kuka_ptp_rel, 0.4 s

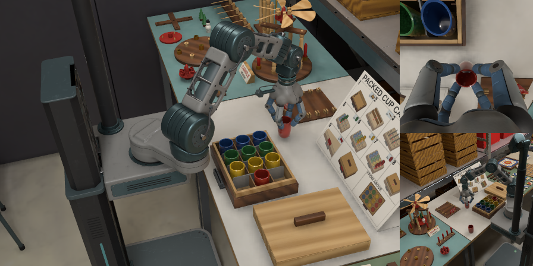R joints 55 -84 37 91 0 52 -17, 533 78 79, 0 0 -100, 69 72 0, 44, tips 0 -32 158, 32 0 158, 0 31 158, -30 0 158. Torso joints 590. Base. Camera -5 -1197 1142, 14 77 -63, 97 -24 -7

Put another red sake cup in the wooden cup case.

PTP_REL {A1 1.44, A2 -0.50, A3 -10.54, A4 2.20, A5 -0.03, A6 8.33, A7 -0.91}
GRIP(27.0)
SET_thumb({thumb_x 0.0, thumb_y 9.8, thumb_z -3.8})
SET_index({index_x -13.4, index_y 0.0, index_z -5.7})
SET_middle({middle_x 0.0, middle_y -12.7, middle_z -5.1})
SET_ring({ring_x 12.8, ring_y 0.0, ring_z -5.1})
